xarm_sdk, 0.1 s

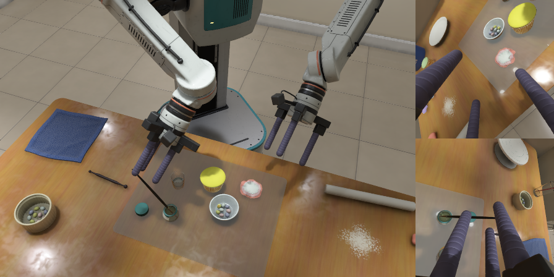R 632 -477 151, 28 -68 -67, 17 -65 74, 45. L 699 -130 118, 42 -64 -64, -90 -20 -38, 101. Camera 1114 -543 815, -59 28 -76, 42 91 1
right.set_servo_cartesian([631.5, -476.9, 151.1, 132.4, -4.1, 18.9])
right.set_gripper_position(328)
left.set_servo_cartesian([698.8, -129.5, 118.2, -149.4, -41.5, -98.7])
left.set_gripper_position(739)

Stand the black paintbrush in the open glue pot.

right.set_servo_cartesian([621.5, -451.5, 176.7, 132.4, -4.1, 18.8])
left.set_servo_cartesian([698.4, -128.9, 118.6, -149.4, -41.5, -98.7])
